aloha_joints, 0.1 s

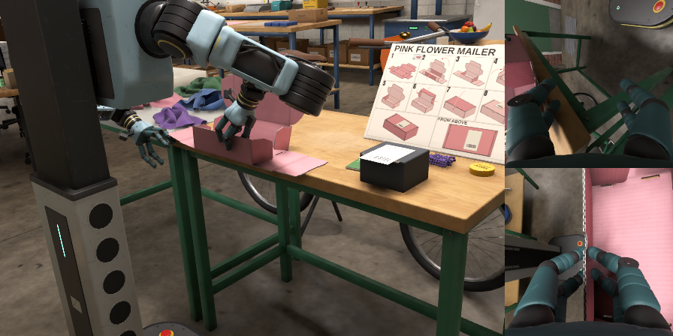R joints 47 46 -73 117 79 -65 68, 341 -34 869, -15 50 -85, 98 -5 -20, 0, tips 18 -8 130, 19 5 130, -19 8 130, -19 -5 130. L joints -21 38 11 92 94 -79 -98, 342 298 778, 16 -77 -62, -13 60 -79, 88, tips 19 51 131, 19 -53 131, -19 -52 132, -19 52 131. Torso joints 724. Base. Camera -555 -1031 1282, 66 67 -35, 69 -72 -7
[-0.368, 0.663, 0.190, 1.597, 1.632, -1.379, -1.709, 0.79, 0.019, 0.051, 0.131, 0.019, -0.053, 0.131, -0.019, -0.052, 0.132, -0.019, 0.052, 0.131, 0.819, 0.807, -1.270, 2.044, 1.380, -1.143, 1.182, 0.00, 0.018, -0.008, 0.130, 0.019, 0.005, 0.130, -0.019, 0.008, 0.130, -0.019, -0.005, 0.130, 0.724, 0.000, 0.000, 0.000]

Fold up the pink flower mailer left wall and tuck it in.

[-0.436, 0.694, 0.268, 1.781, 1.656, -1.396, -1.591, 0.60, 0.019, 0.040, 0.132, 0.019, -0.038, 0.133, -0.019, -0.038, 0.133, -0.019, 0.036, 0.132, 0.818, 0.806, -1.269, 2.042, 1.382, -1.143, 1.184, 0.00, 0.019, 0.011, 0.119, 0.019, -0.019, 0.114, -0.019, -0.022, 0.111, -0.019, 0.021, 0.112, 0.724, 0.000, 0.000, 0.000]
